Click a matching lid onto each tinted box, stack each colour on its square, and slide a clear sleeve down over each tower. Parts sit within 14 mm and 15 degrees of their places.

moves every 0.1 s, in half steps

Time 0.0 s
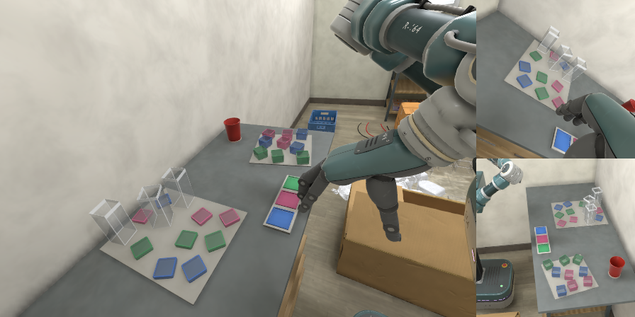C534 R528567303501600501417500556096t515488623i521606624m504606625r487607622l472604602e557512371

R500500497
hold
Ri501500500r500489501l500498501
Ri502500500m501500500r500458494l502476507
Rm502500500r502436467l506446496
Rm502500500r503448447l507438468
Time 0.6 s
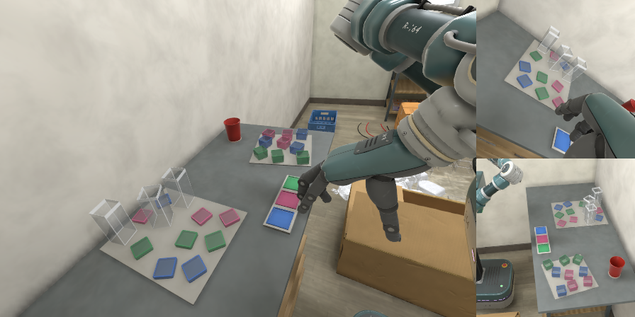C534 R528567303501600501417500556096t515488623i523605624m505606625r488564615l474578609e557512371

Ri501500500r502475456l504461454
Rl502488462
Rl500500484
Rr500501495l501500495
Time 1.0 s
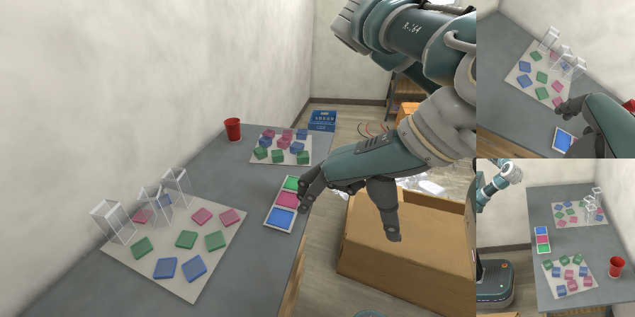C534 R528567303501600501417500556096t515488623i524605624m506606625r490539571l479539562e557512371

Rr500500498 B500499503
Rr500500498 B500498512
Rr500500498l500501499 B500496525
Rr500500498 B500493538
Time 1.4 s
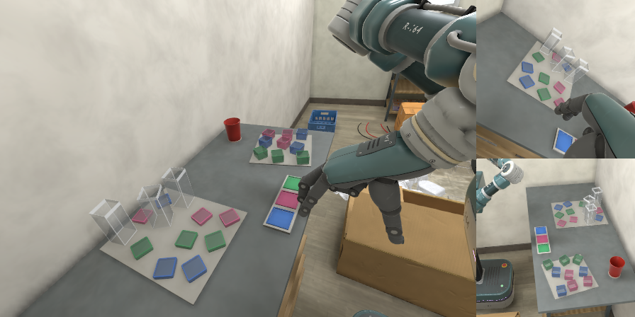C534 R528567301501600501415500553096t515488623i524605624m506606625r490539568l479539560e555512370

Rr500501499 B499491550
Rr500501499 B499489560
B500488568
B500486574
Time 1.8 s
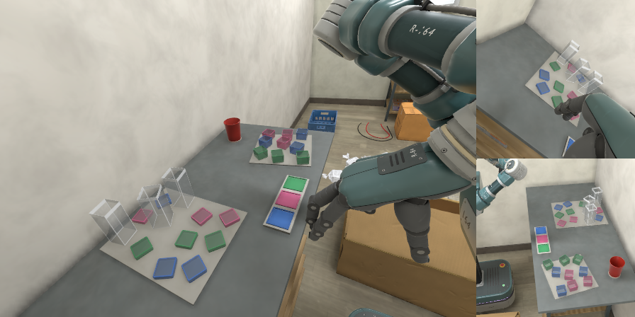C534 R530567292500600501408500539096t515488623i524605624m506606625r490540566l479539560e546512364

B500485579
B500485581
B500485582
B500486580
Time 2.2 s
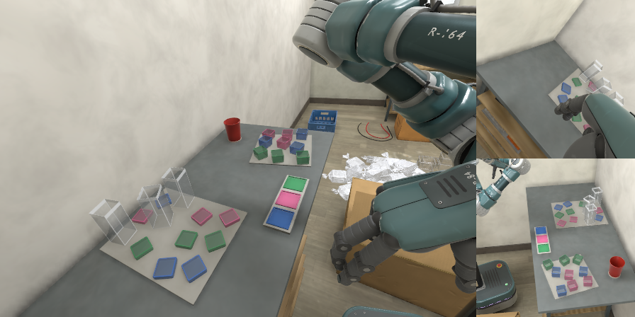C534 R535567280500600501401500517096t515488623i524605624m506606625r490540566l479539560e535512354

B500486577
B500487571
B500488564
B500490554
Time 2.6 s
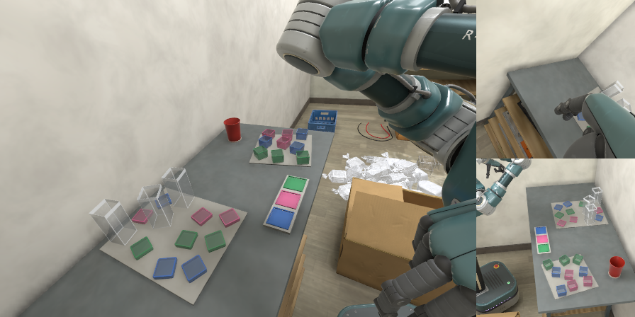C534 R542567270500600501400500496096t515488623i524605624m506606625r490540566l479539560e526512343

B500492543
B499495532
B499497519
hold
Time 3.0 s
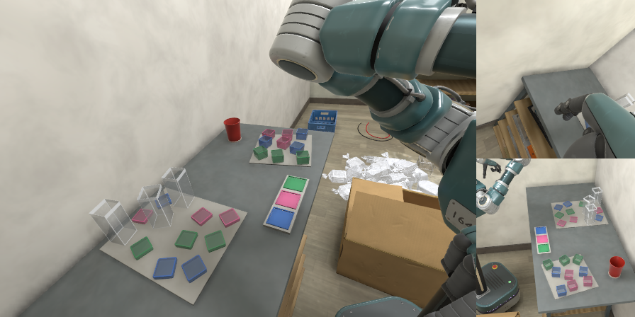C534 R547567266500600501401500486096t515488623i524605624m506606625r490540566l479539560e523512336

hold
hold
hold
hold
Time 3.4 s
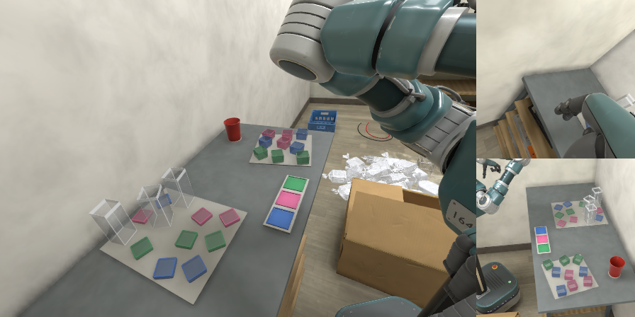C534 R547567266500600501401500486096t515488623i524605624m506606625r490540566l479539560e523512337

R482506516500502500500t500504501i500493501m500496500e504486534
R458514537500504500500t500509501i500488501m500491500e513474567
R433528560498508501500t500511501i500486501m500488500e505486593
R416542572498510501500t500512500i500495500m500488500e486520601
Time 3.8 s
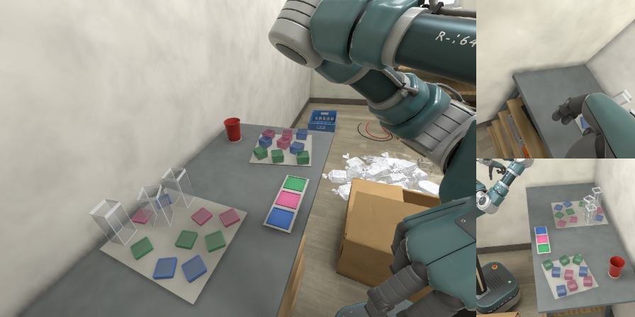C534 R536572275500600501400500490081t515498624i524592626m506596625r490540566l479539560e525508348

R405552577498512501500t500505500i500496500m500495500e473546603
R402556580500512500500t500505500m500495500e474558605
R405558580500512500500t500508501i500495500m500496500r500500499l500500499e483560603
R406560579498510501500t500502500i500499500m500498500r501500500l501500500e493562601
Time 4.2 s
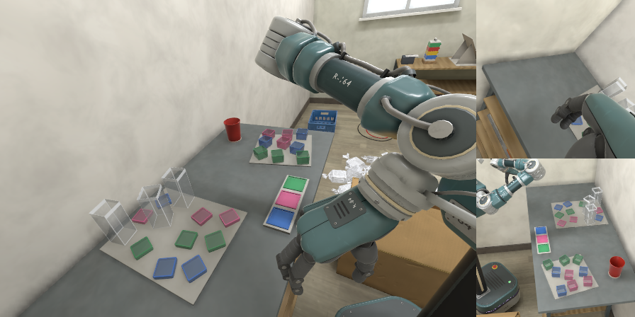C534 R516583291501600500400501498068t515506625i524589626m506589625r490540566l478539559e520519369

R406560579500510503500r500500501e495572597
R406558579500512503500r500500501l500500501e501578590
R406560579498512501500e512572585
R406560579498512501500
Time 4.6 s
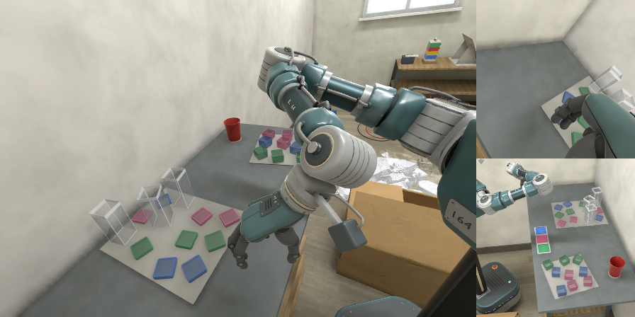C534 R497596308501600498400501505070t515504624i524589626m506590625r490540566l478539560e520534388

R406560579500512503500
R405560577500512503500
R405562577501510502500
R405562577498510501500e520540538
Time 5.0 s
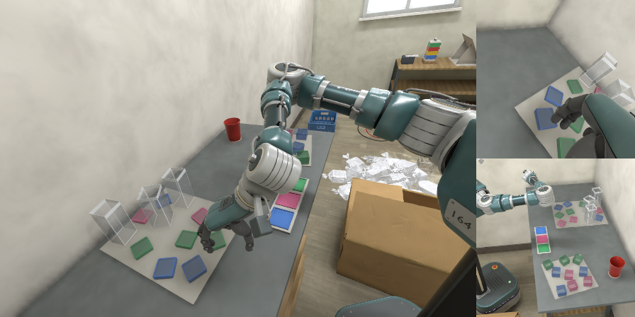C534 R477609324501600499401501513070t515504624i524589626m506590625r490540567l478539560e524545400

R405562577498512501500e516534530
R405560577500512503500e511536522
R405560577500512503500e504536512
R405560577500512503500e498532504
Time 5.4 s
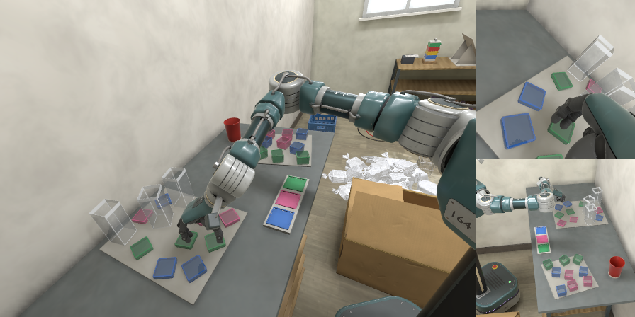C534 R458622340500600498402501521070t515504624i524589626m506590625r490540567l478539560e527552405

R409560575498510501500e493532497
R416558568498510501500e487530489
R434546552498508504500e489522488
R454532535500506503500
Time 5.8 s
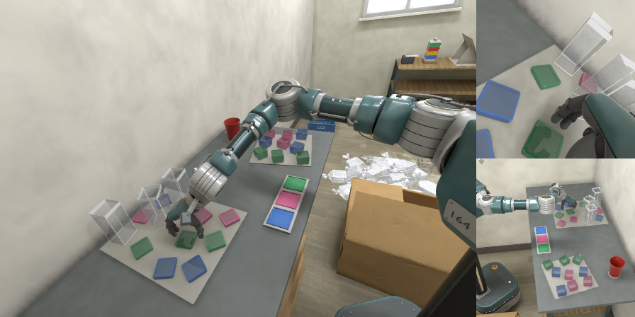C534 R442634353500600497404500526070t515504624i524589626m506590625r490540567l478539560e525558404

R476512515
R491500501
hold
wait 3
R502498496
